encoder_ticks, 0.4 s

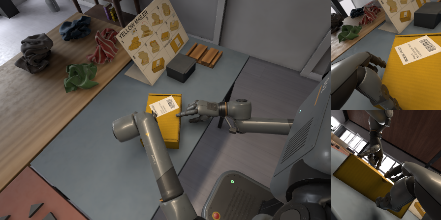R joints -30 8 -24 104 -53 13 48, 452 -74 50, 63 32 -71, 63 32 71, 32, tips 21 24 124, 29 101 125, 6 44 75, -13 40 67. L joints 22 22 -27 98 38 -74 17, 571 74 76, -24 -19 -95, -90 42 14, 70, tips 18 15 121, 28 -100 125, 6 -44 75, -13 -40 67. Torso joints 730. Base. Camera 230 311 794, 37 -41 -83, -83 -55 -10
1709,2140,1776,3230,1450,2190,2592,32,21,24,124,29,101,125,6,44,75,-13,40,67,2304,2295,1738,3158,2481,1204,2244,70,18,15,121,28,-100,125,6,-44,75,-13,-40,67,730,0,0,2048

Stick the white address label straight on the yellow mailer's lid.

1714,2189,1757,3255,1447,2147,2632,32,21,24,124,29,101,125,6,44,74,-13,40,67,2299,2295,1736,3158,2480,1208,2241,55,16,8,123,28,-92,127,6,-44,75,-13,-40,67,730,0,0,2048
